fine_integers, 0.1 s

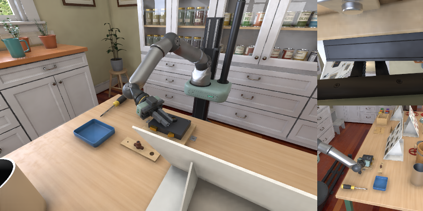R 736 82 55, 21 94 -28, -98 21 0, 15. Base. Camera 1128 287 397, -73 -45 -52, -52 85 -1
73559,8191,5475,-12273,15260,9248,1486,0,0,0

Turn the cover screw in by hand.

73563,8203,5515,-12480,15551,9101,2286,5,-5,-1
